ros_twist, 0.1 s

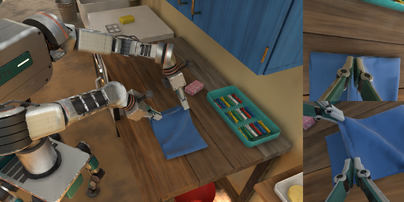R 595 236 88, 41 54 -73, 65 -74 -18, 3. L 683 346 86, 41 1 -91, 59 -76 26, 3. Camera 841 -386 792, -30 67 -68, 92 40 0

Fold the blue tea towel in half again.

right_twist: {linear: {x: -0.055, y: 0.065, z: -0.051}, angular: {x: 0.08, y: 0.13, z: 0.00}}
right_gripper: {position: 0.000}
left_twist: {linear: {x: -0.050, y: 0.063, z: -0.052}, angular: {x: 0.04, y: 0.12, z: -0.04}}
left_gripper: {position: 0.000}
